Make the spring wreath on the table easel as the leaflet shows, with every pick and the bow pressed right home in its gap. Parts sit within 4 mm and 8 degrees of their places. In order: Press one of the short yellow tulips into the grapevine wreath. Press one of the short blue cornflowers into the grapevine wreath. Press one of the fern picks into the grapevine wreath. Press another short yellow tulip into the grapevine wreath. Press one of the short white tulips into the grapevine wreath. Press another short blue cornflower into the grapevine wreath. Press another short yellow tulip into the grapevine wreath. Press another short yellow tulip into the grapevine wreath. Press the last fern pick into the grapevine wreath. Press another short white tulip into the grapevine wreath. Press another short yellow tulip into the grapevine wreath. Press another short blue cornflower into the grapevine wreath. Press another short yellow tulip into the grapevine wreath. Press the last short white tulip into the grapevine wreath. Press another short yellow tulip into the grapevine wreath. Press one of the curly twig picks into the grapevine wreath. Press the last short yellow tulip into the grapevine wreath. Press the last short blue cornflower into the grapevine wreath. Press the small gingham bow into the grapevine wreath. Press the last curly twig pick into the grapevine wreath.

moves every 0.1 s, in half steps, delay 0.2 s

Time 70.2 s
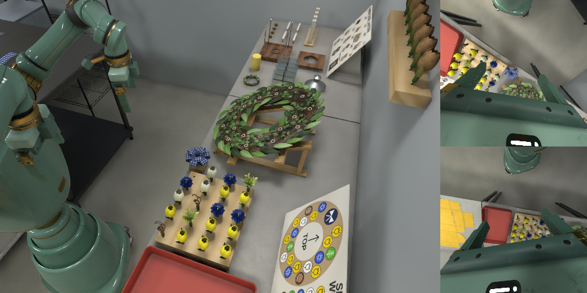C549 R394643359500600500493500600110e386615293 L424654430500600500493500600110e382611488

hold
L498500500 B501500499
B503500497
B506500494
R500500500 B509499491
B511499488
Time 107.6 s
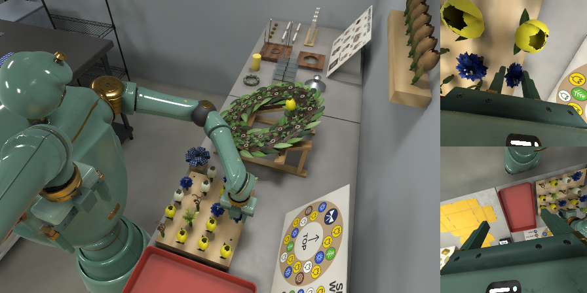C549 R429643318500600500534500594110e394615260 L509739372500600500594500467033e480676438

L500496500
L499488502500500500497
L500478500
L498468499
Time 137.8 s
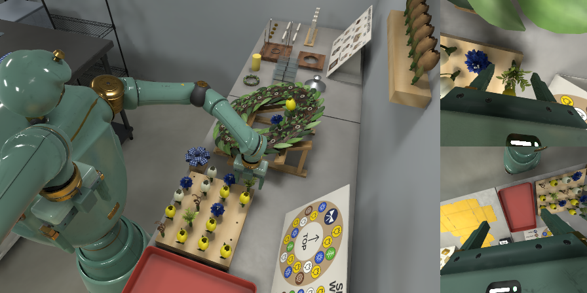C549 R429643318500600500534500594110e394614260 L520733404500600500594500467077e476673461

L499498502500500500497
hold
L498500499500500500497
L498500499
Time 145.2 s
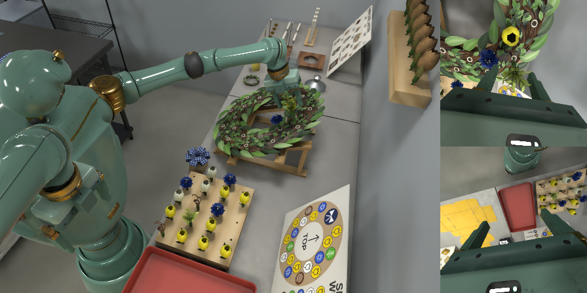C549 R429643318500600500534500594110e394614260 L557677448539591486586459470062e471653477

L501506498
L503508497
L503508497
L503508497
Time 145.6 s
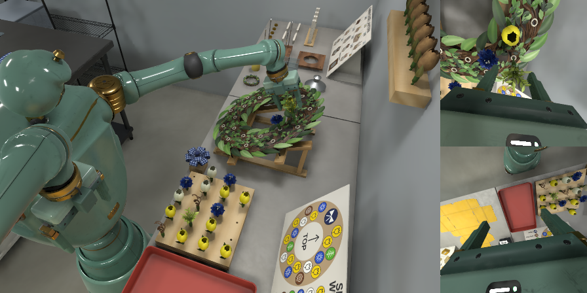C549 R429643318500600500534500594110e394614260 L557679448541590485585457470062e470654478

L504508500
L504510500
L504510500
L503510497
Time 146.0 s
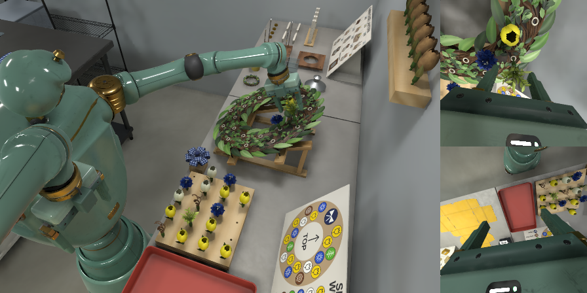C549 R429643318500600500534500594110e394614260 L558681447541590485585457470062e471655477

L503508499
L503508499
L503510497
L505512498
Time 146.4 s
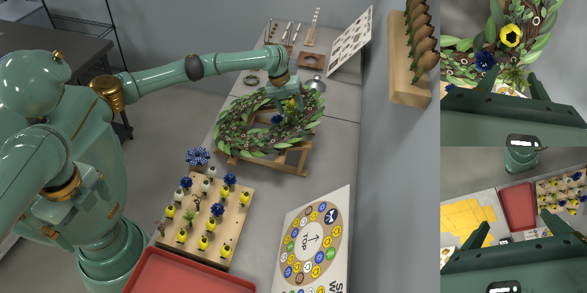C549 R429643318500600500534500594110e394614260 L559683447541590485585457470062e471656477

L505512498
L504512500
L505514498
L507518498
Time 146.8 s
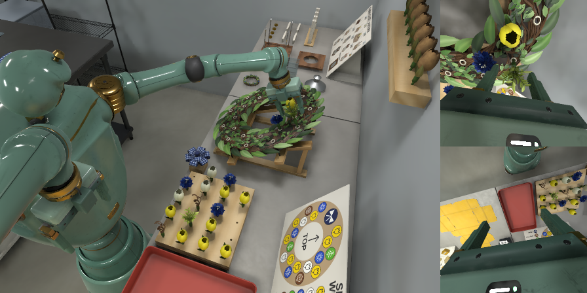C549 R429643318500600500534500594110e394614260 L559684447541590485585457470062e471657476

L510520497
L507520498
L507518498
L507514498
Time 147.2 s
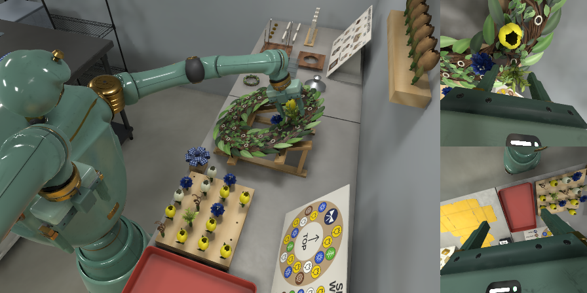C549 R429643318500600500534500594110e394614260 L560686446541590485585457470062e472657475

L505512498
hold
hold
L502508501498500499500
L502504501498500499514
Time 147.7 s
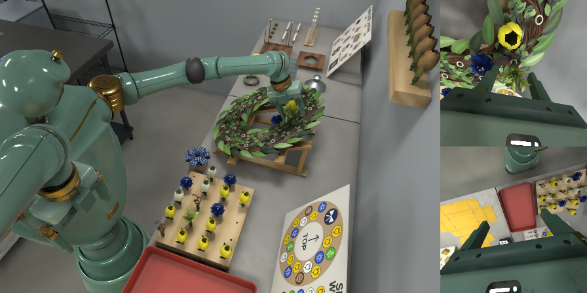C549 R429643318500600500534500594110e394614260 L561687446541590485585457470062e472658475

L502502501498500499509
hold
hold
hold
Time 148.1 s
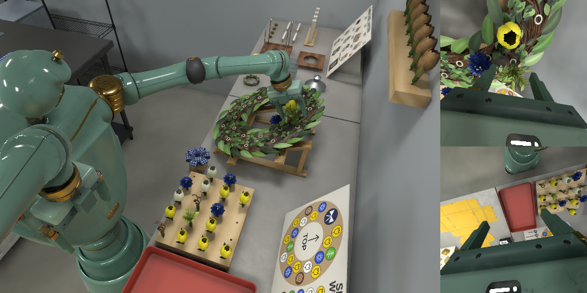C549 R429643318500600500534500594110e394614260 L561687446540590485585457470070e472658475

hold
L497500501
L493492502
L488478504
L483464506
L477452504
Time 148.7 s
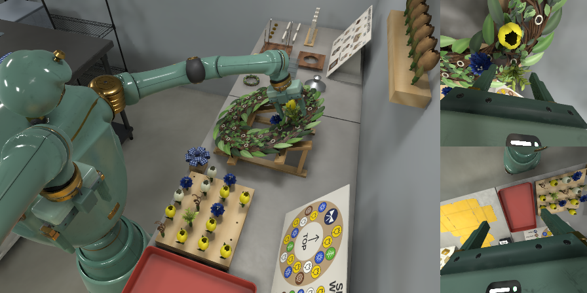C549 R429643318500600500534500594110e394614260 L560686446541590485585457471071e472658475

L471444498
L461446479e490474515
L452454457
L449468436501500503500
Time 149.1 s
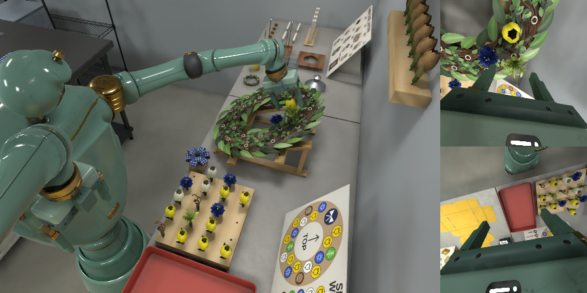C549 R429643318500600500534500594110e394614260 L555676446541590484585456471071e470654478

L452486422502500505500
L457500416502500507500
L457512414502502507495
L457520414503502510500
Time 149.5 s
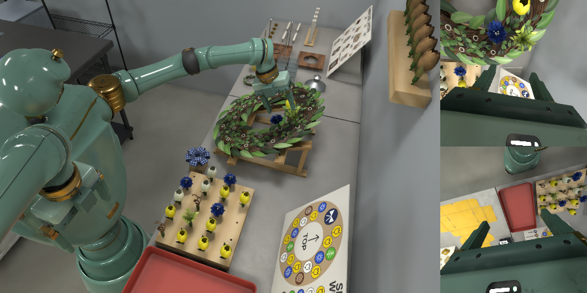C549 R429643318500600500534500594110e394614260 L545671433540591486586458470071e469651479

L455526413502500511495
L459528416504500512495
L460532419504500512495
L460536419504500512495
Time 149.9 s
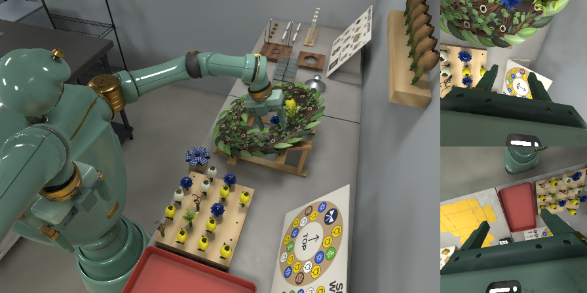C549 R429643318500600500534500594110e394614260 L536675415534593487588464470061e473651474

L462538420504500512495
L461540421505502515496
L460540423505502515500
L460540423503500514500
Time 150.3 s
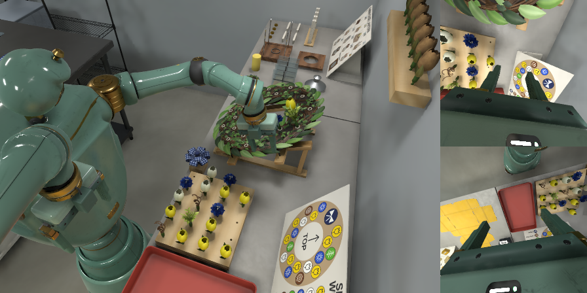C549 R429643318500600500534500594110e394614260 L529683399526596491591473469052e477651464

L458540423503500514500
L460542423504500512500
L458542423504500512500
L458542423504500512500
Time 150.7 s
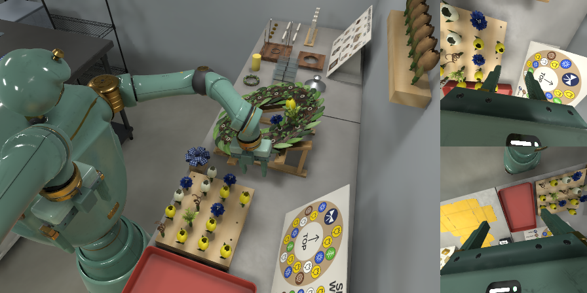C549 R429643318500600500534500594110e394614260 L520691383515599494593483467052e481652452

L461544421504500512500
L461544421505500510500
L463540420503500510500
L463540422502500507500
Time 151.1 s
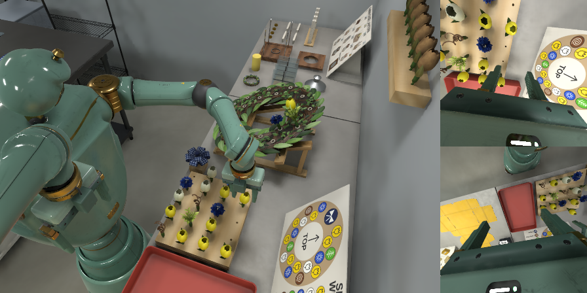C549 R429643318500600500534500594110e394614260 L512701366507600498594493467052e483654437

L460544423502500507500
L463548428
L467550434499500502500
L473556447499500502500
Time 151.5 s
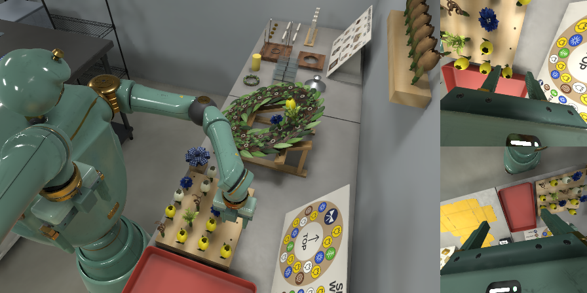C549 R429643318500600500534500594110e394614260 L505710350501600500595499467052e481658421

L479556464
L486554480
L492550488
L498544495
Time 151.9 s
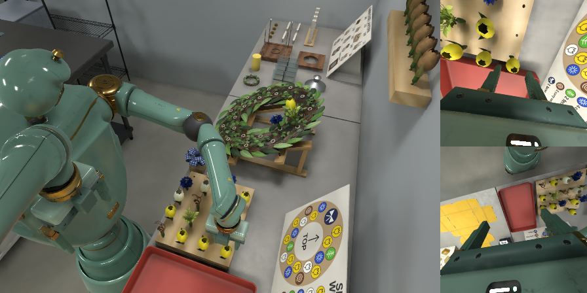C549 R429643318500600500534500594110e394614260 L499721340499600500595501467052e478665410

L500542500
L499538502
L499532502
L497524501
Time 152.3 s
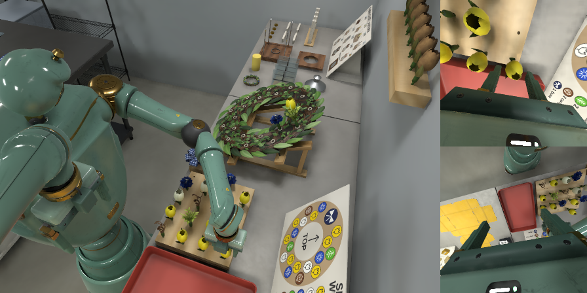C549 R429643318500600500534500594110e394614260 L499731339499600500595501467052e476670408

L497516501
hold
hold
hold
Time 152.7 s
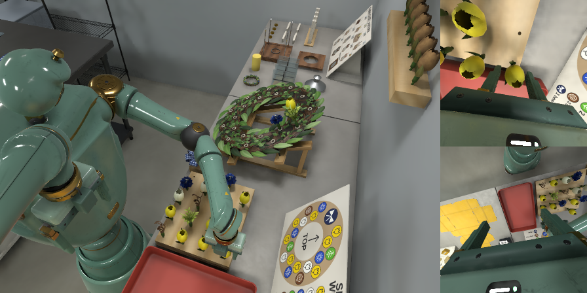C549 R429643318500600500534500594110e394614260 L499735339500600500595500467052e475673408

L500498500500500500495
hold
hold
L500500500500500500495
hold
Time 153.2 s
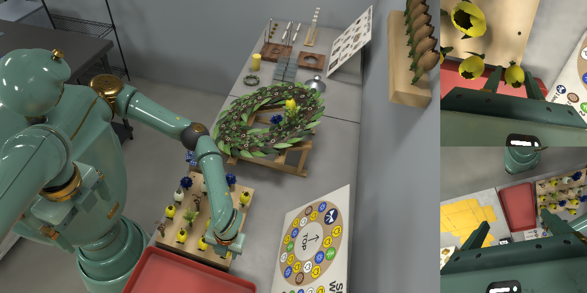C549 R429643318500600500534500594110e394614260 L499735339500600500595500467047e475674408

L499500502500500500495
hold
L497498501500500500495
L498498499
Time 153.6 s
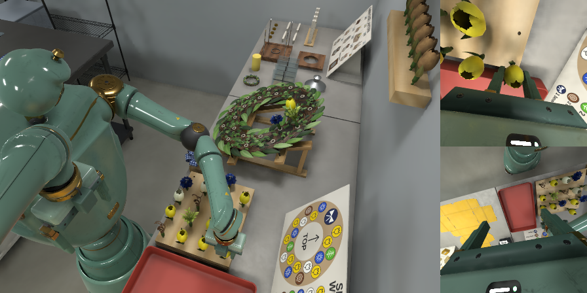C549 R429643318500600500534500594110e394614260 L499736339500600500595500467037e475674408

hold
L500500500500500500495
hold
hold
L500500500499500497504
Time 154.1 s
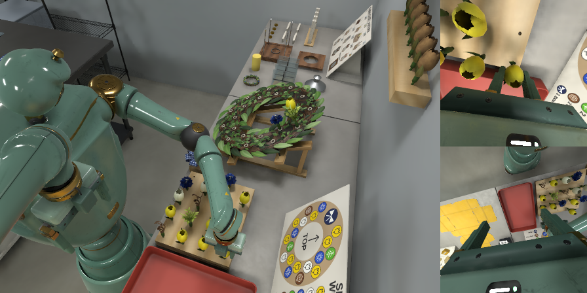C549 R429643318500600500534500594110e394614260 L498735339499600500595501467035e475674408

hold
hold
hold
L502492501
L502482501
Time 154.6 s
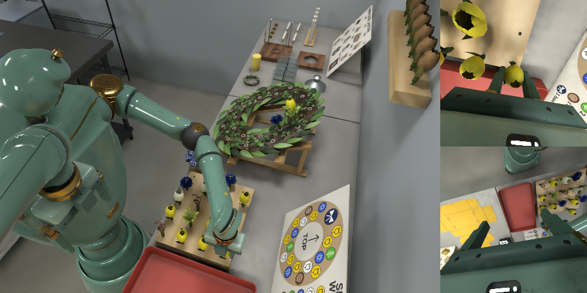C549 R429643318500600500534500594110e394614260 L498735340500600500595500467035e475674408

L500470500
L501462498
L503456497499500497500
L507450498
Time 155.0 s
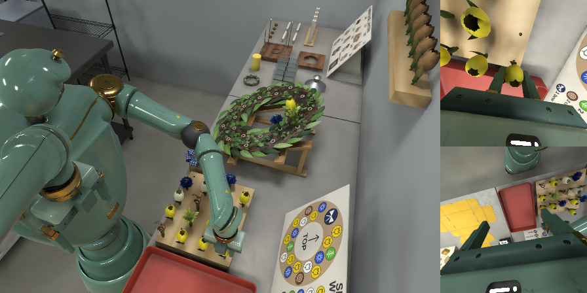C549 R429643318500600500534500594110e394614260 L498732340498600501594502467034e476672408

L507440498
L504430500498500495504
L500418504
L501410509
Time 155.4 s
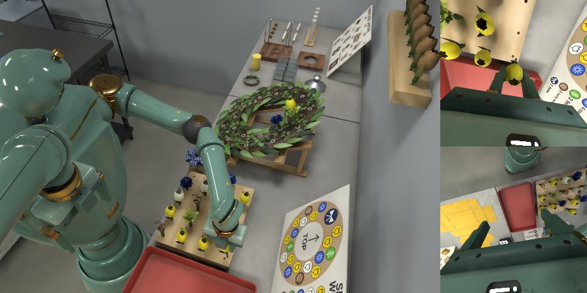C549 R429643318500600500534500594110e394614260 L499721339500600500594500467033e477667409

L504410518
L508412531500500500500
L513418545501500498500
L515424557500500496500
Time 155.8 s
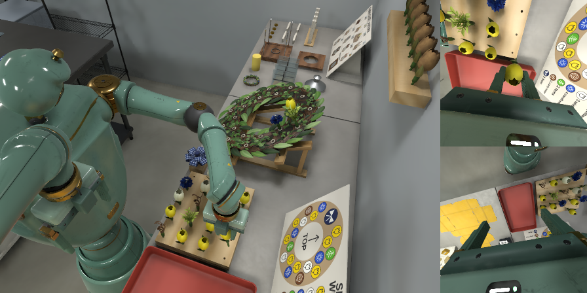C549 R429643318500600500534500594110e394614260 L499703342500600499594499467033e479656411

L517434570498500493500
L516444578498500493500
L516454583498500493500
L517458585498500493500
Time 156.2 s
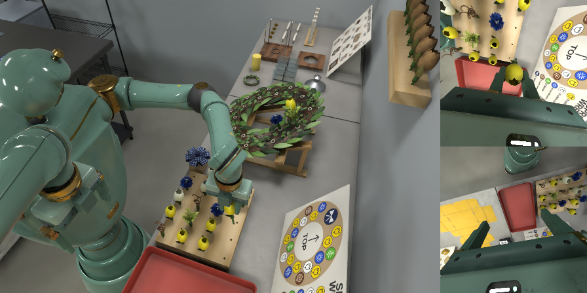C549 R429643318500600500534500594110e394614260 L502688354505600498594495467033e482647423

L519462586497500490500
L519462586498500489500
L519462588498500489500
L519464586497500490500
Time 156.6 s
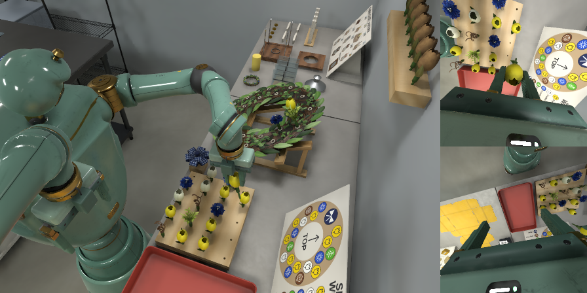C549 R429643318500600500534500594110e394614260 L506680372512599495594487467033e482643440

L519464586496500488500
L518464584496500488500
L517462585496500488500
L515460587498500489500
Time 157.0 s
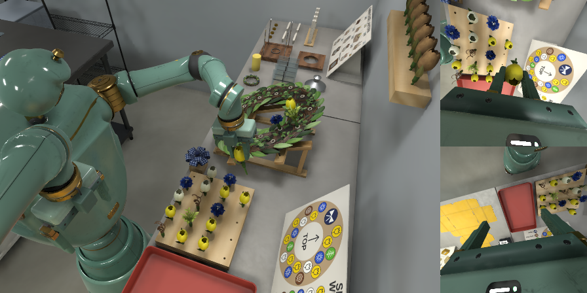C549 R429643318500600500534500594110e394614260 L510672389520598492592478468033e479641457

L515462591498500489500
L515466591497500490500
L517470592495500490500
L519474592497498490500
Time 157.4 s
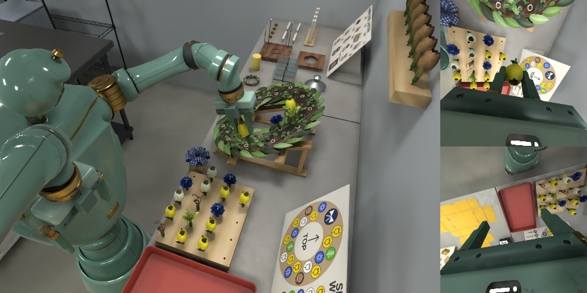C549 R429643318500600500534500594110e394614260 L514664407528595490590470468033e472640472

L522480591497498490500
L522488589498500493500
L526508584498500493500
L532528574
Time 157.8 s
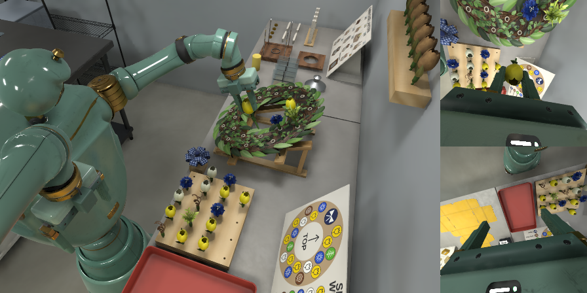C549 R429643318500600500534500594110e394614260 L518660426535593487588463470033e464643485

L535552549500500496500
L536566524
L532568506
L526560493
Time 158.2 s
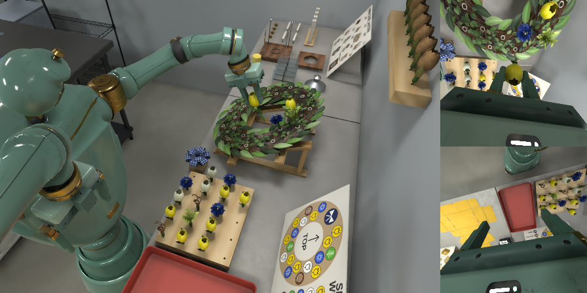C549 R429643318500600500534500594110e394614260 L525667440537592486586460470033e458648492

L521552489
L519544490
L515538493
L513532494
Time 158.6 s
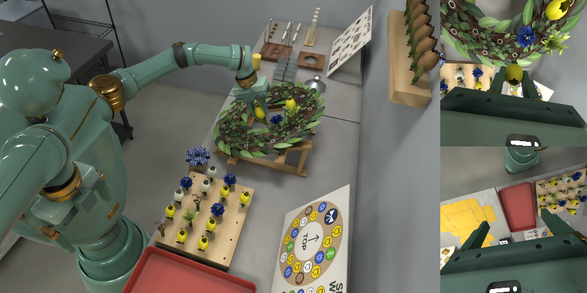C549 R429643318500600500534500594110e394614260 L530679439538592486586460469033e458652492

L510526495
L508516496
hold
hold
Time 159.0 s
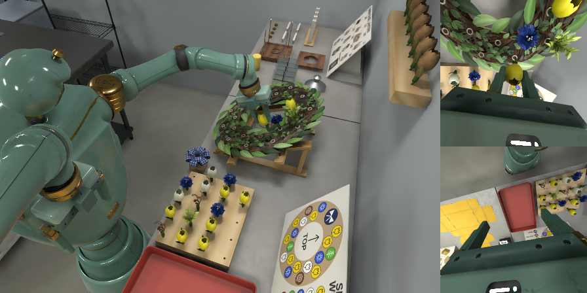C549 R429643318500600500534500594110e394614260 L533686438538592486586460470033e459655491

hold
L501500498502498501500
L502500494505498504500
L501502492509498505500
L499502491511496506500
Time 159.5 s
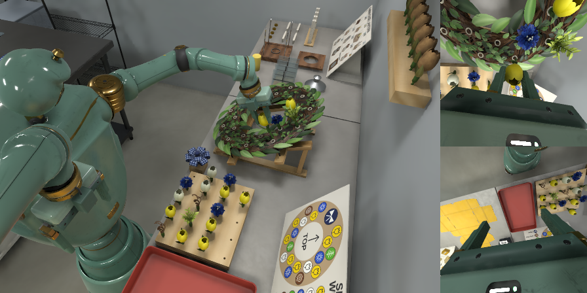C549 R429643318500600500534500594110e394614260 L534686437538592487587460470033e460655490

L501504492509496505500
L501504496506498502500
L503508499
L504510501
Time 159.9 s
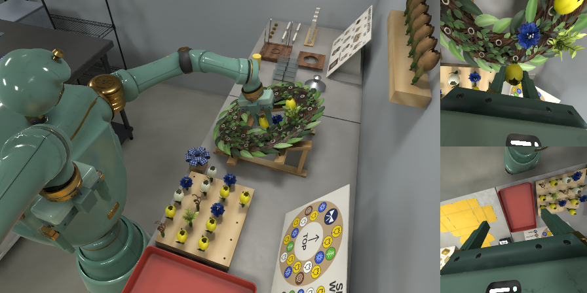C549 R429643318500600500534500594110e394614260 L534687436534594494589465469033e463655487

L504510500
L503508499
L503510499
L504512500
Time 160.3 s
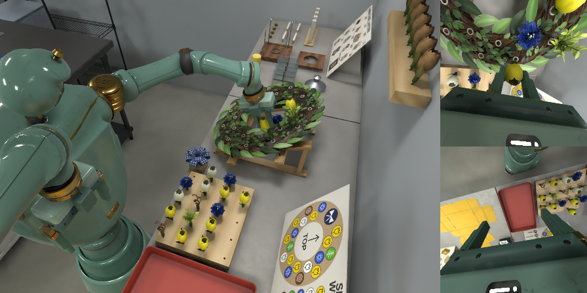C549 R429643318500600500534500594110e394614260 L535689435534594494589466469033e464655486

L507512498
L507510498
L507512498
L507514498
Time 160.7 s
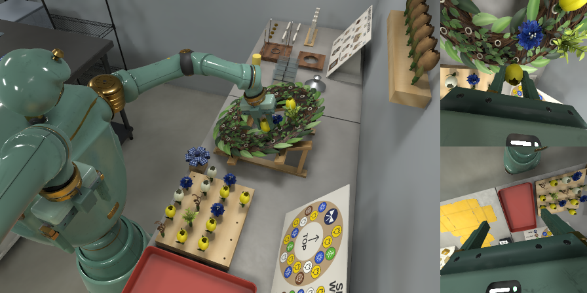C549 R429643318500600500534500594110e394614260 L535691435534594494589466469033e464656485

L505514498
L505514498
L507518498
L511522498
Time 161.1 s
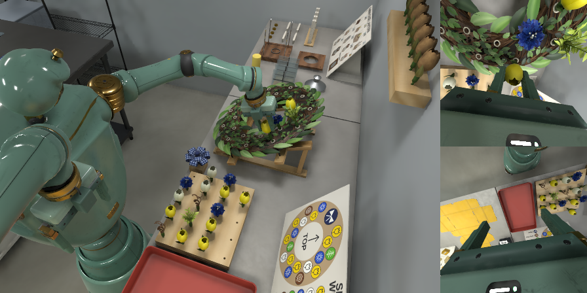C549 R429643318500600500534500594110e394614260 L536693435534594494589466469033e465657485

L511526498
L502500501
hold
L498494499
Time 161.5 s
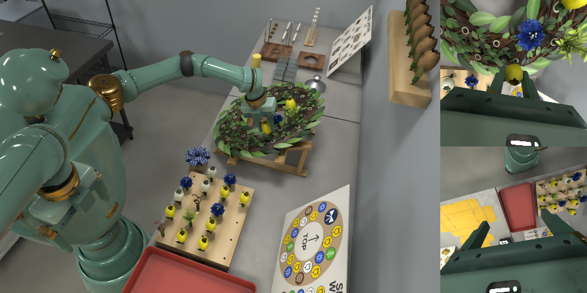C549 R428643318500600500534500594110e394614260 L537694435534594495589466469033e465657484

hold
hold
hold
L499494502497500501500
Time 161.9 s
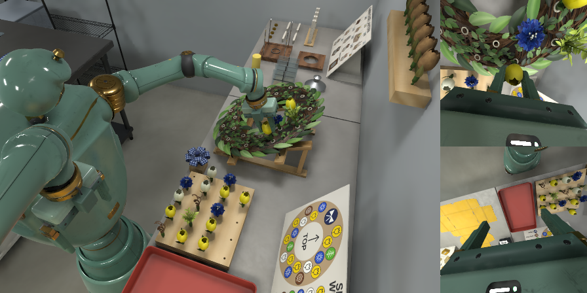C549 R429643318500600500534500594110e394614260 L537694435534594495589466469033e465657485

L499496502495502502500
L500496504495502502500
L499496502496502500500
L499496502496502500500
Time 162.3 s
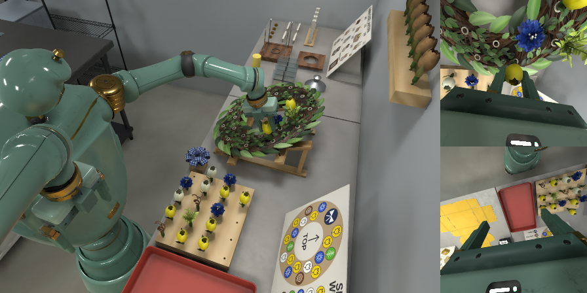C549 R429643318500600500534500594110e394614260 L537694435532594493589467469033e465657485

hold
hold
hold
L499498497
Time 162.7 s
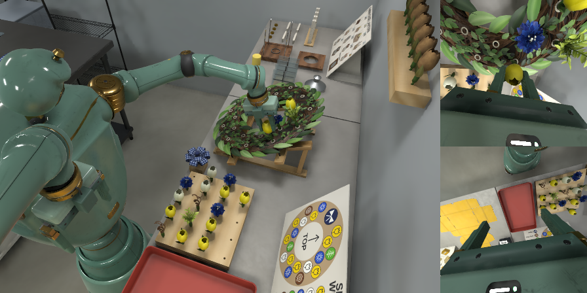C549 R429643318500600500534500594110e394614260 L537694436531594490589467469033e464657485

L500502496
L501506496500500500500
L502508494
L504512495
L506516496
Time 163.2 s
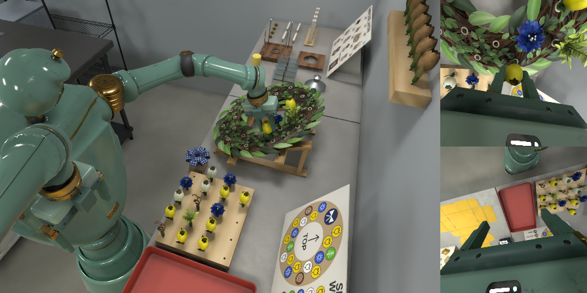C549 R429643318500600500534500594110e394614260 L537694436532594491589467469033e465657485

L506516496
L506516496
L506516496
L506516496
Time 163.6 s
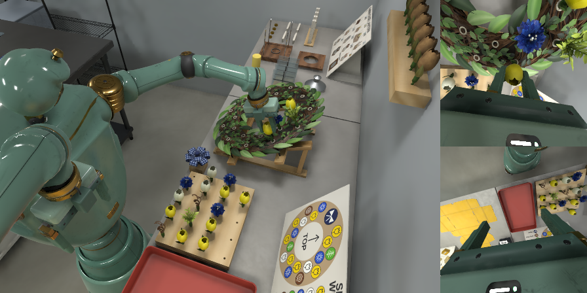C549 R429643318500600500534500594110e394614260 L538695435532594491589467469033e465658484

L506516496
L506516496
hold
L506516496
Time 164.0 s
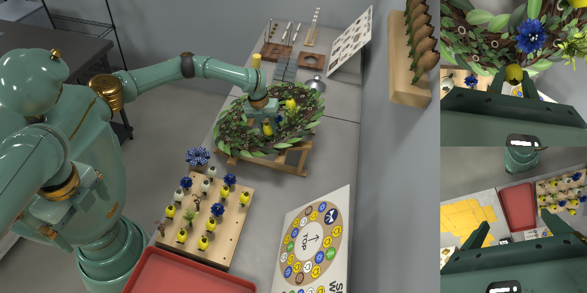C549 R428643318500600500534500594110e394614260 L538696435532594491589467469033e465658484

hold
L503512497
L501506498
L501504498498502499514
hold
L500502500500500500500
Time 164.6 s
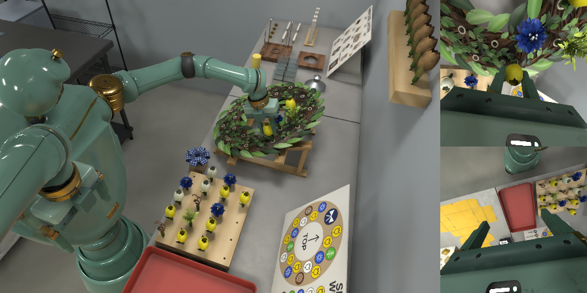C549 R429643318500600500534500594110e394614260 L538696435532594491589467469033e465658484

hold
hold
hold
hold
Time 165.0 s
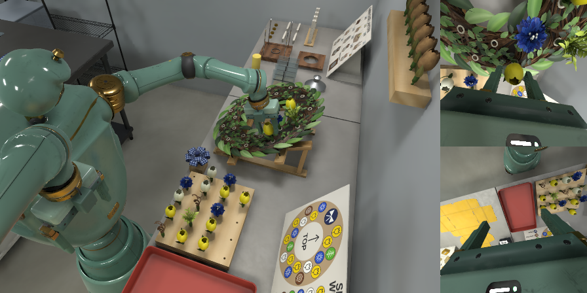C549 R429643318500600500534500594110e394614260 L538696435532594490589467469047e465658484

hold
L496492500
L492484504
L489474507
L485468507
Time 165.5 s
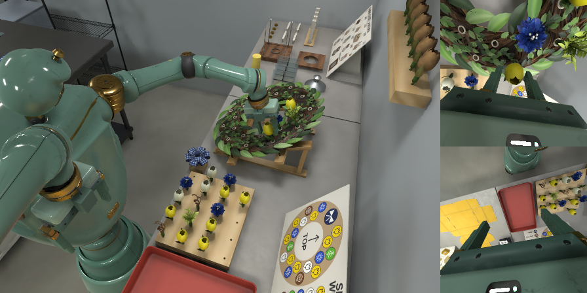C549 R429643318500600500534500594110e394614260 L538695435531594490589467469047e465658484

L479458509
L471452510
L456448505
L438454494499500502500
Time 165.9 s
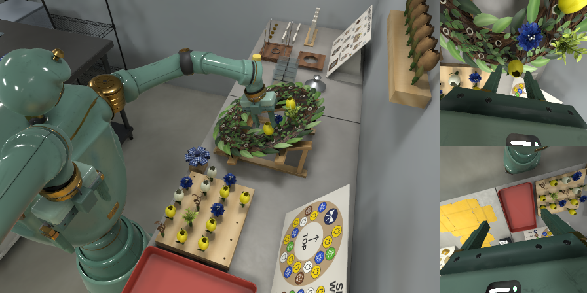C549 R429643318500600500534500594110e394614260 L534688437532594490589467469047e464656486

L422470482500500504500
L414488468501500509500
L410504460504500512500
L411512458505500517508
